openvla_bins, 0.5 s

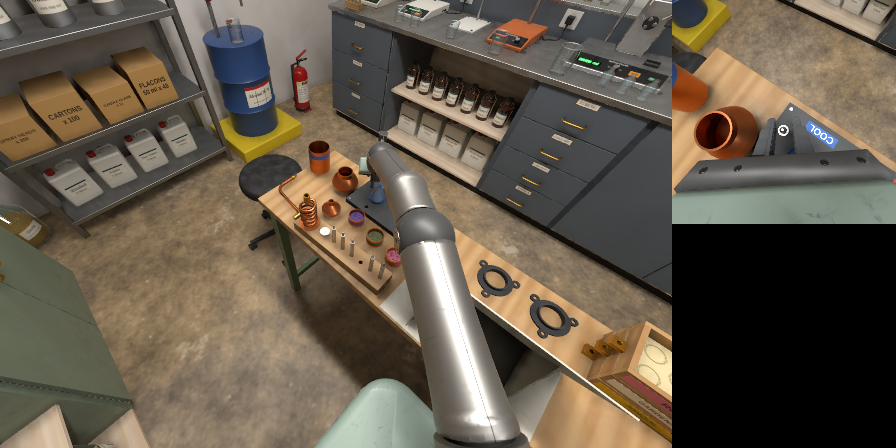R 133 -178 993, 3 3 100, 100 9 -4, 21. Base. Head 46 53. Camera 766, 0 -60 -80

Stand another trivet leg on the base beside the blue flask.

128 112 106 128 128 128 49 128 128 128 128 128
